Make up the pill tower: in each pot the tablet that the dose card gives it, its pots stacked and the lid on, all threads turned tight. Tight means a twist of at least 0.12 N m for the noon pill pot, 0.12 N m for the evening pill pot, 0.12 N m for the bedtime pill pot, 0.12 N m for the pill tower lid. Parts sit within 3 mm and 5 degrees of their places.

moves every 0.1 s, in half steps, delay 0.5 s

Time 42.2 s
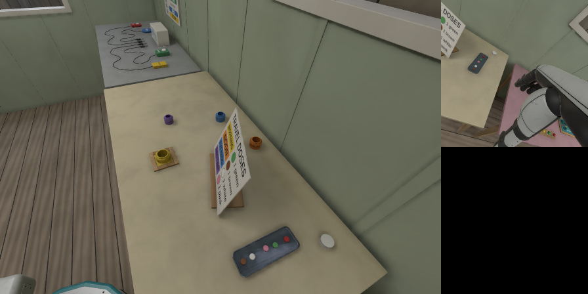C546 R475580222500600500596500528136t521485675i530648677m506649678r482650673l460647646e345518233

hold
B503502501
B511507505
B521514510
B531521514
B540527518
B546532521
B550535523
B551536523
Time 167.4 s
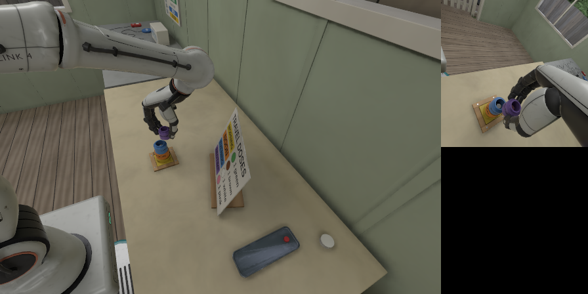C546 R453620384500600500413500549035t521537677i533594678m509594678r486560580l469559573e416521304

R483508490
R478514487
R478516487t499511497i499494498r500502499
R482516489
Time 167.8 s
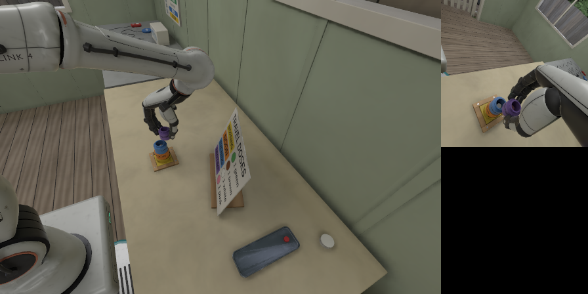C546 R452621384500600499413500549035t521537677i533594678m509594678r486560580l469559573e416521304

R488516494
R494514495
R498512497
R500510497502502499500
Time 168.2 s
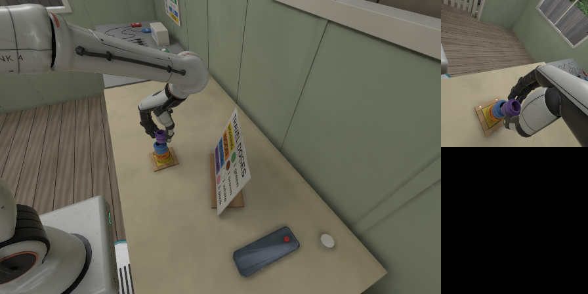C546 R448624382500600499413500549035t521537676i533593678m509594678r486560580l469559573e414520302

R500506497502514499500t502511498i500496499
R500504497500530500500
R500504497500552500500
R499504498500570500500
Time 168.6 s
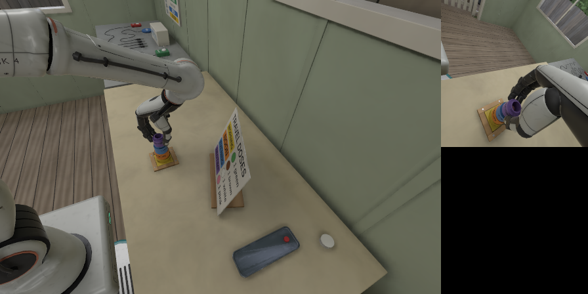C546 R447627381500600499413500549035t520537676i533593677m509594678r486561579l469559573e413520302

R498504497502580499500
R499504496503584498500
R499504496503576498500
R498504497502564499500
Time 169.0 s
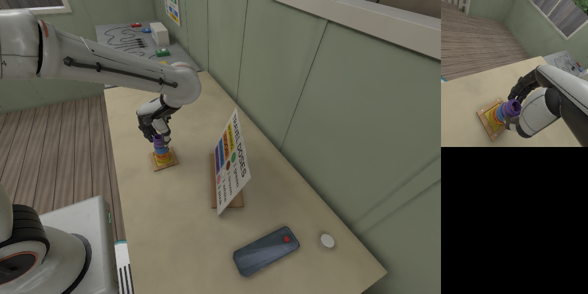C546 R447628382500600499422500563035t520537676i534593677m509593677r486561579l469559573e412519300

R499504498502554499500
R499504498500552497500
R499504496500546497500
R498504497502538499500
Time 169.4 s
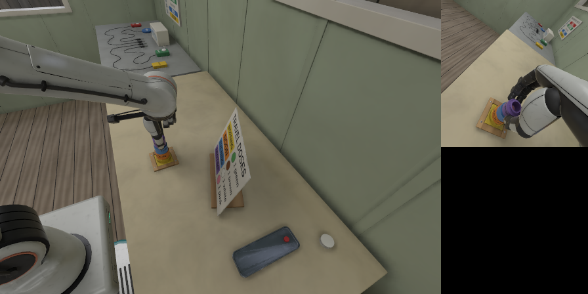C546 R447628382499600499477501597035t520537676i534593677m509593677r486561579l469559573e396517284

R498504497502534499500
R499504498499532498500
R499504498499530498500
R499504498500530500500
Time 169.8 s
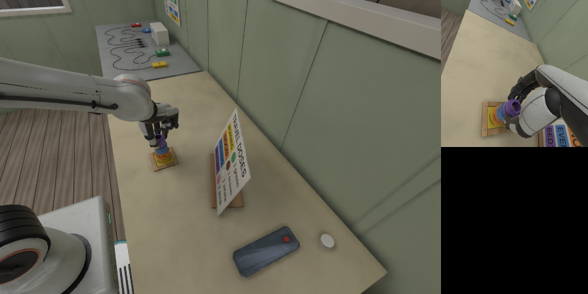C546 R447628382499600499516501599035t520537676i534593677m509594677r486561579l469559573e390517276

R498504497500530500500
R499504498499530498500
R499504498499528498500t503511498i499495499
R499504498500530500500
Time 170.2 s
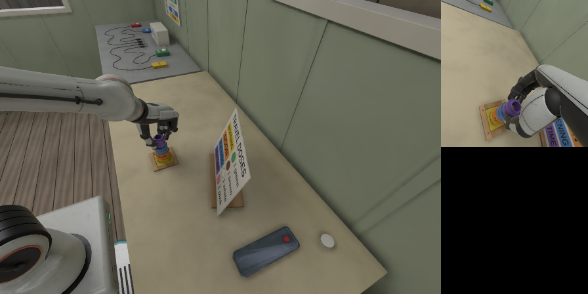C546 R447628382500600500537501593035t520537676i534593677m509594677r486561579l469559573e388518272

R499504498500536500500
R499504498499538498500
R499504498497538500500
R500504497498550501500
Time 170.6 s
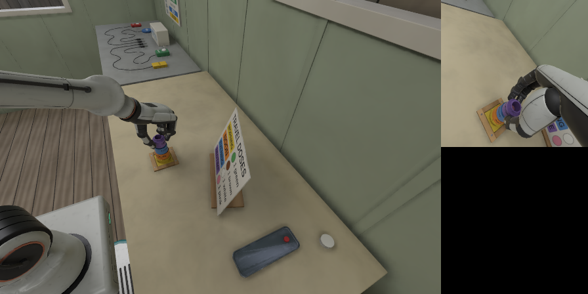C546 R447628382500600500559500581035t520537676i534593677m509594678r486561579l469559573e389518269

R502504499500566500500
R500504500499574498500
R500504500497588500500
R500504500498600501500
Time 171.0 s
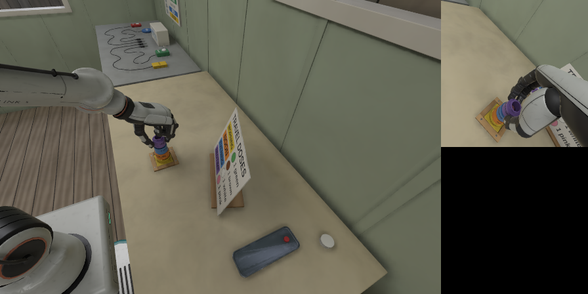C546 R447628382500600500577500564035t521537676i533593677m509594678r486561579l469559573e390518269

R500504500498604501500
R502504499497602502500
R502504499497602502500
R502504499497602502500
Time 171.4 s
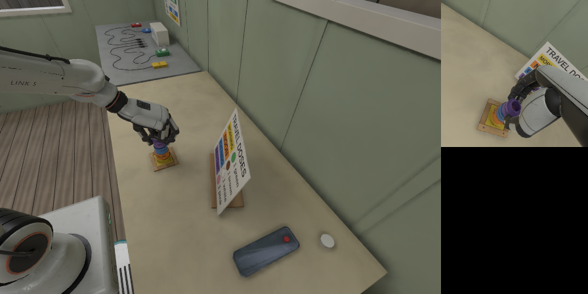C546 R447628381500600501598500519035t521537676i533593677m509594678r486561579l469559573e395517277

R502506499497604502500
R502506499497606502500
R500504497500602503500
R500504497500602503500
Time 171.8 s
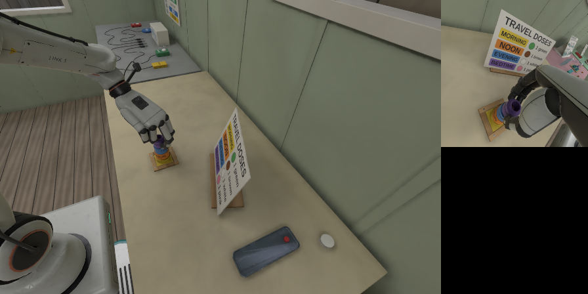C546 R447628381501600501577500436035t521537676i533593677m509594677r486561579l469559573e401519306

R500504497500604503500
R500504497501606502500
R500504497501600502500
R500504497502590503500
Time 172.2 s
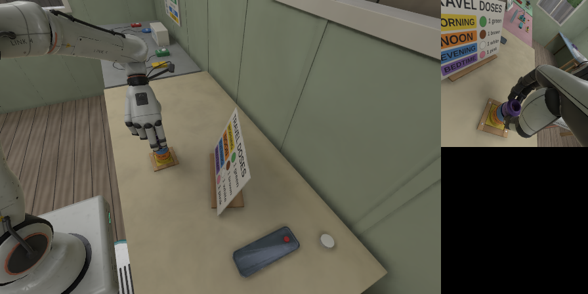C546 R447628382501600500519500402035t521537676i533593677m509594677r486561579l469559573e407524320

R500504497502576503500
R502504496503556500500
R500504497503532500500
hold
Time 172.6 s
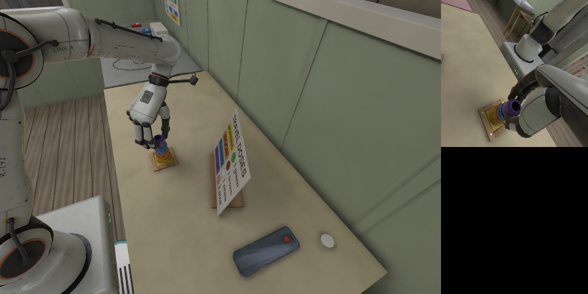C546 R447628381501600499444500417035t521537676i533593677m509593677r486561579l469559573e416529325

R500504497501502502500t500511498m501495499
hold
Rt500509498i499496499m500496499
R500502497t500503500i500498500m499498500
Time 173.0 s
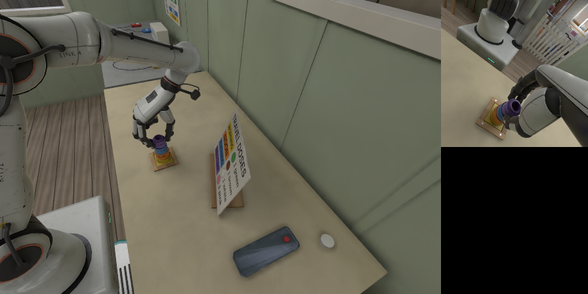C546 R447628382501600499411500455035t521537676i533593677m509593677r486561579l469559573e421528321

R500500497t500499500i500501500m499500500
R500500497t500499500i500501500m500501500
R500500497502498499500t500498500i500502500m500502500
R500500497502486499500t500498500i500503500m500503500
R500498497500468500500t500495500i500506500m500506500r500499501l500499501
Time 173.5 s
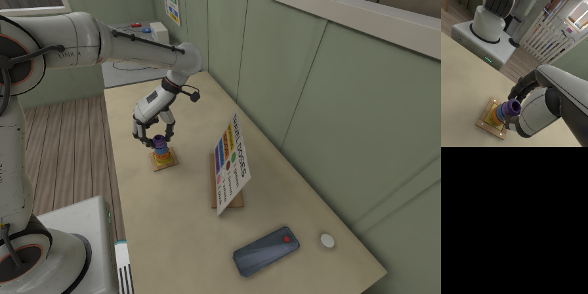C546 R447628381500600499410499457037t521536677i534593678m509594678r486561579l469559573e421528320

R499498498500448500500t500497500m500506500r500496504l500499502
R499498498499430498500i500504500r500495506l501498508
R499498498499412498500r500498509l501499506
R500498500499402498500l500499503
R499498498499396498500r500500503l500500502
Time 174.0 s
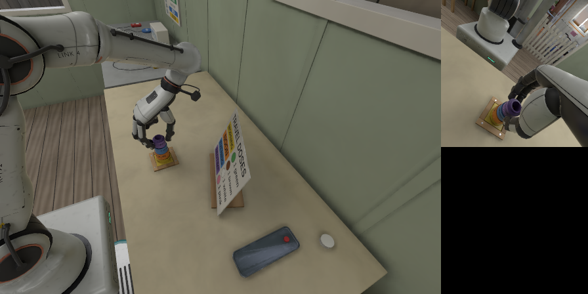C546 R447628381500600500416500446044t521533676i534598678m509598678r486561580l469559573e420528322

R499498498498396497500r500500503l500500502
R499498498498398497500r500500503l501500502
R499496498498396497500r500500503l501500502
R499496498499396498500r500500502l501500502
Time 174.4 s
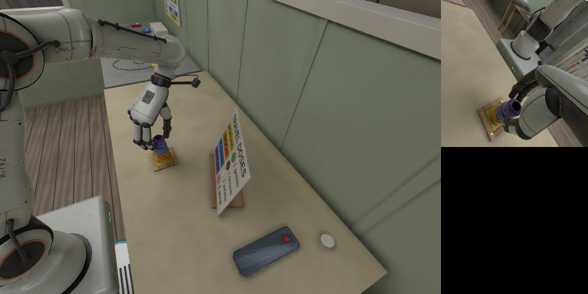C546 R447628382499600501464501407050t521531676i534602678m509602678r486557589l469557580e415528325

R499496498500398497500
R499496498500396497500l500499501
R499496498500398497500l500499501
R499496498502396499500
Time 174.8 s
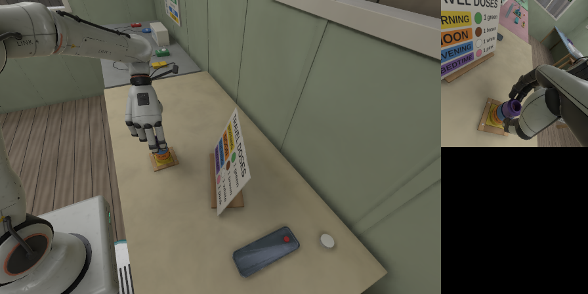C546 R447628382499600500541500409050t521531676i534602678m509602678r486557592l469556582e405523317

R498496497502396499500
R499496496502402499500
R498496497504406499500
R498496497504422499500
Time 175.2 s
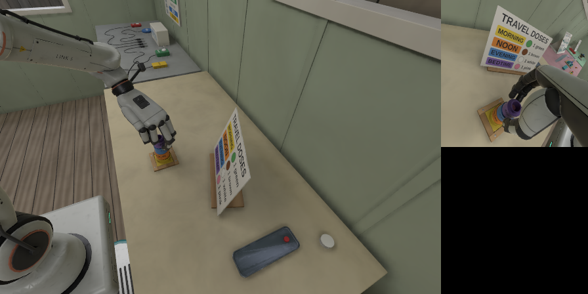C546 R447628382500600499593500464050t521531676i534602678m509602678r486557594l469556584e399518298

R499496496504444499500
R500496497503454500500
R502496496503458500500
R503498498503462500500
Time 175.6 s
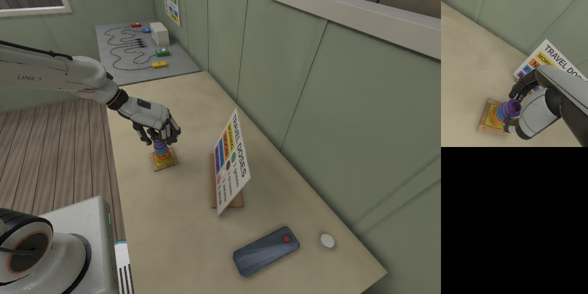C546 R447628382499600498595501531050t521531676i534602678m509602678r486557594l469556584e396517281

R503498498503468500500
R502498499503470500500
R500496497503470500500
R502498496501472502500
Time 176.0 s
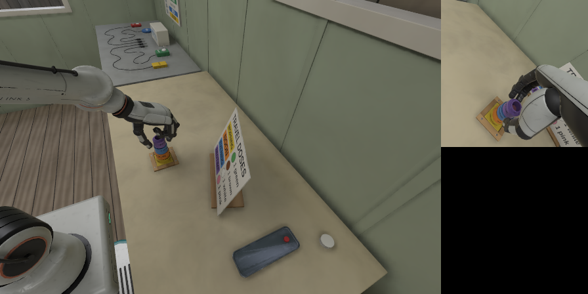C546 R446628382500600498573501568050t521531676i534602678m509602678r486557594l469556584e391518270

R502498499501472502500
R502500499501470502500
R502498499500468500500
R502498499501468502500
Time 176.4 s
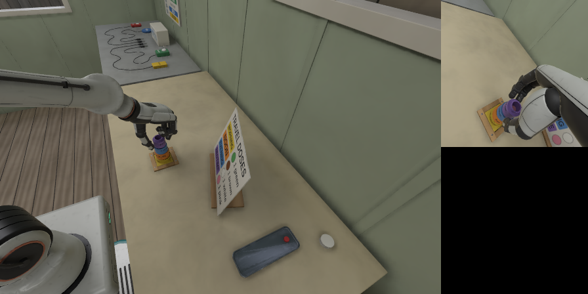C546 R446628382500600499551501586050t521531676i534602678m509602678r486557594l469556584e388518270

R500498497501466502500
R500500497501458502500
R500498500501452502500
R502500499501452502500t500504500i500497500m500495500
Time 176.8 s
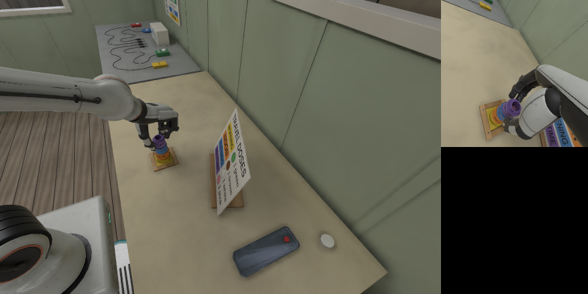C546 R446628381501600499529501596050t521531676i534602678m509602678r486557594l469556584e388518273

R502500499500456500500t500505500i500496500
R502500499498464501500m500495500
R500498497500482503500t500504500i500496500m500495500
Rt500499500i500496500m500495500
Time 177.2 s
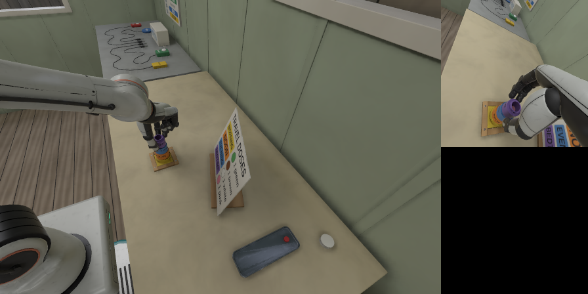C546 R446628382501600500498500600050t521531676i534602678m509602678r486557594l469556584e392517279

Ri500496500m500495500
R502500499498506501500i500496501m500500499
R502500499500520500500i500496500
R499500498500534500500i500495500
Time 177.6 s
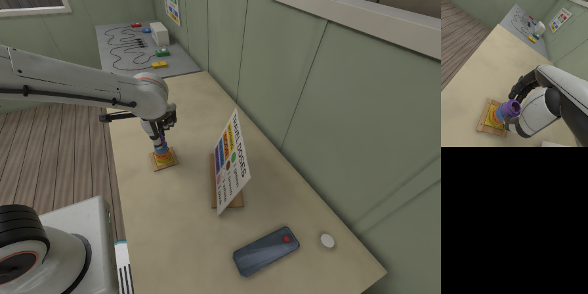C546 R446628382501600500473500596041t521535677i534598678m509597678r486557594l469556584e396517284

R498500497500544500500t501505499i500498499m500497500
R500500497502546499500t501512498i499496499m500494499r500501496l501501497
R500500497500546497500t502517497i499493498m500492498r500500496l501501496
R500500497499540498500r500500496
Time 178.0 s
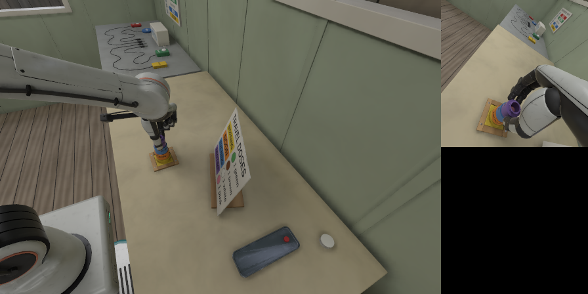C546 R447628382500600500477500597038t521534677i534593678m509594678r486557594l469556584e396517284

R499500498500536497500i498491497m500491497r500500496l501501497
R499500498500534497500r500500496l501501497
R499500498500532500500t501515496r500501496l500501497
R500500497500530500500r500501496l500501497
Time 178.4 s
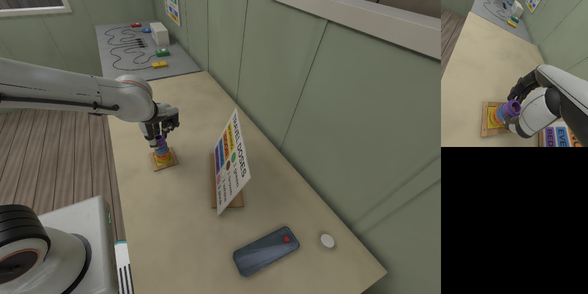C546 R447628382499600500510500600035t521536676i534592678m509593678r486557591l470556582e391517278

R500500497499528498500
R499500498499528498500i499492498r499501496l500501497
R499500498500530500500
R500500497500532500500r499501497l500501497
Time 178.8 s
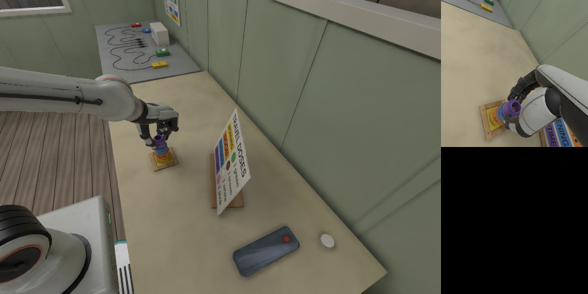C546 R447628382500600500537500593034t522537676i534591678m509592678r486557586l470557578e388518272

R500502497500534500500
R499502498500538500500t500515497r500502499
R499502498499540498500
R500502500497544500500
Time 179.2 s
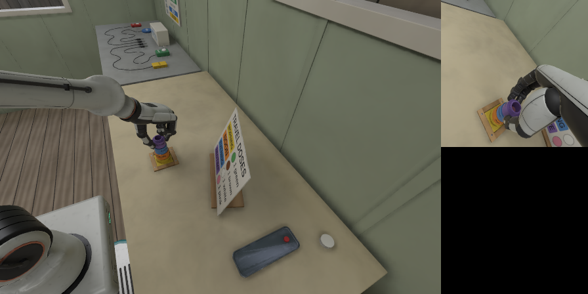C546 R446628382500600500559500581034t522537676i534591678m509592678r486558581l469559574e389518269

R502502499498558501500
R502504499498574501500
R500502497498588501500
R499502498497598500500
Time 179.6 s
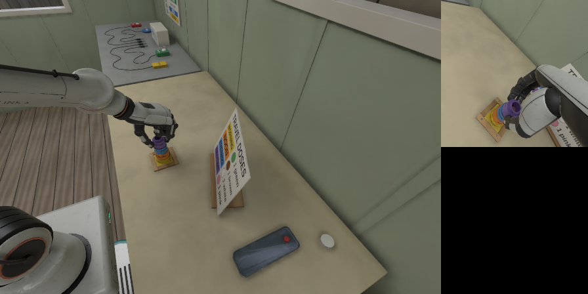C546 R446628382500600501579500562034t521536676i534591678m509592678r486560580l469560572e391518270

R499504498496604501500
R500504500497606502500
R499504498498606504500
R498504497498606504500
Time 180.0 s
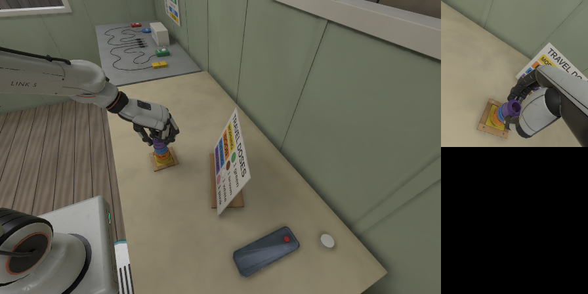C546 R447628382500600501599500513034t521536676i534591678m509592678r486560580l469560572e396517281

R499504496498606504500
R499504498498606504500
R499504498498604504500
R499504498501606504500t502516496r500501499
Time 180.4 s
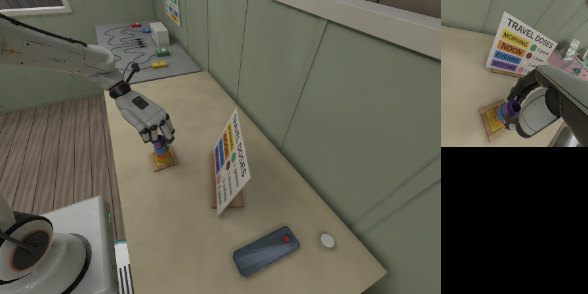C546 R447628382501600501579500439034t520536676i534591678m509592678r486560580l469560572e400519305

R499504498501606504500
R499502498501604504500
R499502498504598505500
R499502498505590504500
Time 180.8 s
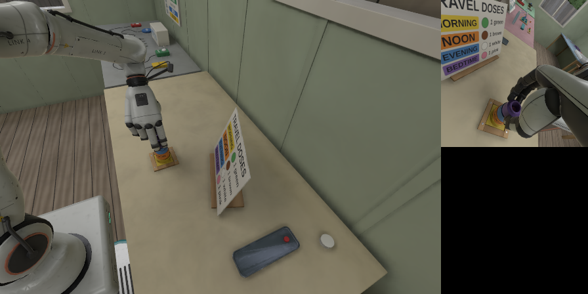C546 R447628382502600500520500402034t520536676i534591678m509592678r486560580l469560572e406524319

R497502500504574502500
R497502500504554502500t506515497m499490497
R498502501504536502500
R498502501504518502500
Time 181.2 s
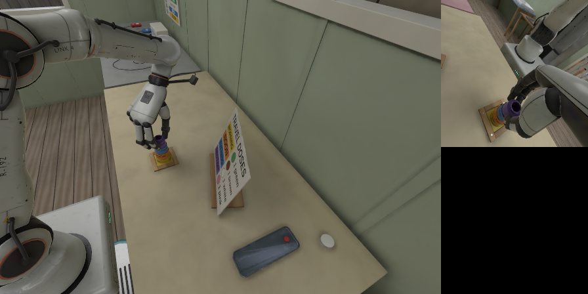C546 R447628381502600498445500416034t520537676i534591678m509593678r486561579l469560572e416529326

R498502501504506502500
Rt508516497i499496499
hold
Rt504509498i499498499m500494498
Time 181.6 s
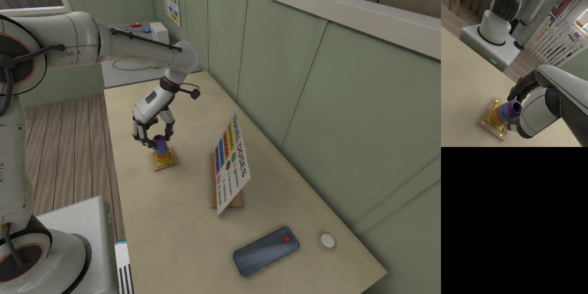C546 R447628381501600498411500454033t518537676i534589677m509594678r486561579l469560572e421528321

R501500502t500501500i500499500m500499500
R500496503t499499500i500501500m500501500
R498496501t500498500i500501500m500501500
R498486501t500498500i500502500m500501500
R499468498t500497500i500503500m500502500
R504454495501498502500t501494500i500510500m500507500r500499502l500499502
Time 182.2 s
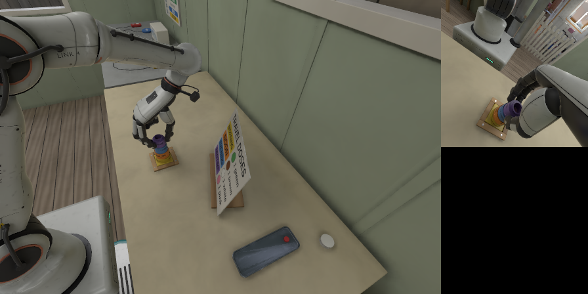C546 R447628381501600499410500456033t519537676i534589677m509594678r486561579l469560572e421528320

R513450491500492500500t502496500i499511500r500497509l501497508
R532452479500480500500t503499501r500499507l501498505
R560454460500460500500i500503501r500499504l501497505
R585454447498446501500r500500503l501498504
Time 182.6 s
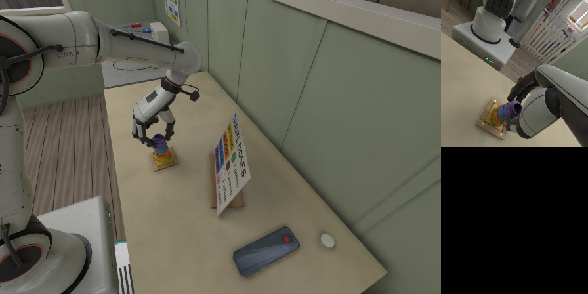C546 R447627381500600499410500456038t518534676i534590677m509596678r486561579l469560572e420527320

R593454444497442500500t501500500l501498504
R594454443496442498500r500500503
R598452438496438498500r499500503l500500502
R601452435496434498500r499500503
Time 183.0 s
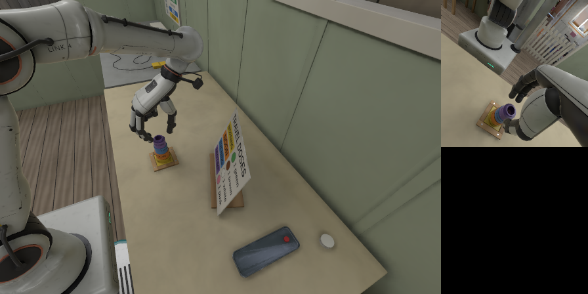C546 R452616378500600501416501446051t520530677i533602677m509603678r486559587l469557578e420526317

R607448433495432496500l500501502
R606448432495432496500r500499502
R606450432498432497500
R609452429498430497500
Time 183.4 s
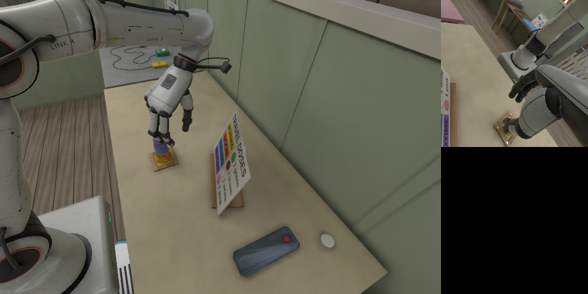C546 R472605366499600502447501415051t521530677i534603678m509603678r486558590l470554582e422526316

R612464430499430496500
R614480428499428496500
R612504430498428494500
R600524436500436493500
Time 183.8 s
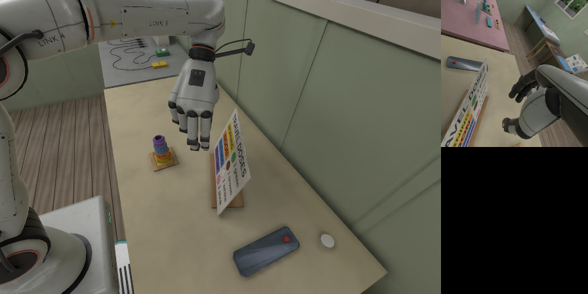C546 R496594352498600501496501400051t521530677i534603678m509603678r485558593l469555584e421524309

R596548439501438494500
R590570441501440494500
R590584441502442493500
R586584444502446493500
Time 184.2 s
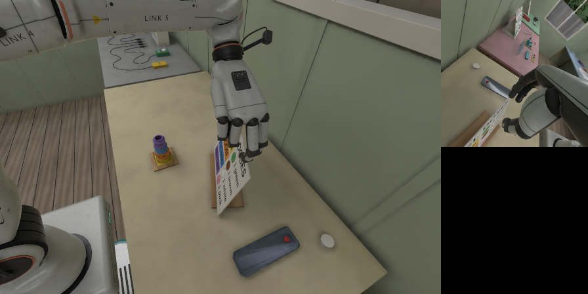C546 R521589338497600500547501412051t521530677i534603678m509603678r486557594l469555585e420521301

R586584444502446493500
R584584445502446493500
R578576447502450493500
R566564454502460493500
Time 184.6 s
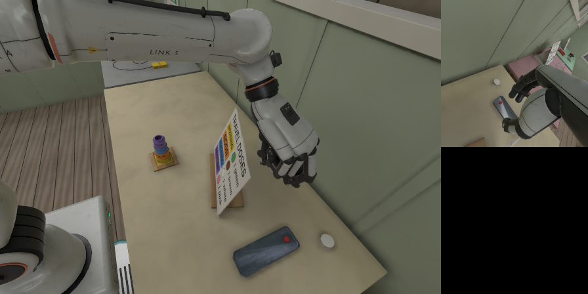C546 R540599326497600499579502439051t521530677i534603678m509603678r486557594l469555585e421521297

R559558459502464493500
R554554462501466494500
R554556462501466494500
R553552464502468496500
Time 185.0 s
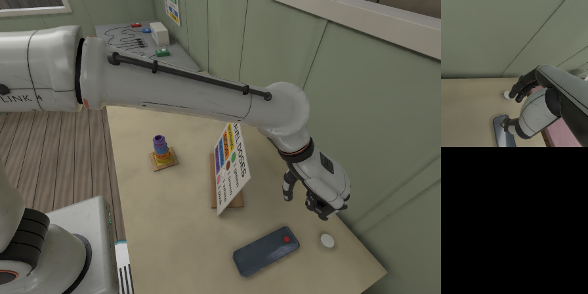C546 R561620314497600499598503481051t521530677i534603678m509603678r486557594l469555585e434525292

R542542469502474496500
R529530479502482496500
R513516491502492496500
R505504496
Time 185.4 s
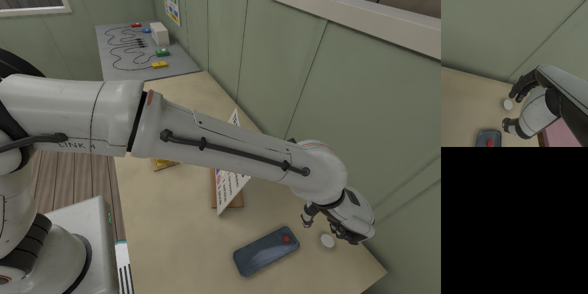C546 R572631307498600499600502506051t521530677i534603678m509603678r486557594l469555585e444530290

hold
hold
hold
hold
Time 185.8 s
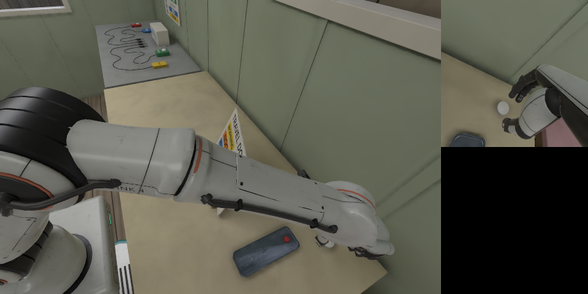C546 R582641301499600499596501527051t521530677i534603678m509603678r486557594l469555585e456539285

R497498502
R495498504
hold
hold
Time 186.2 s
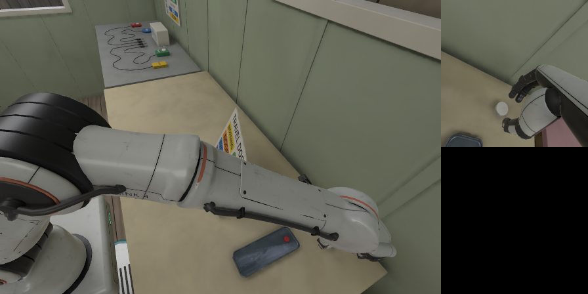C546 R583642301500600500596500527051t521530677i534603678m509603678r486557594l469555585e456539285

hold
R499502506m500499500
R501508512
R503518515
R502524513
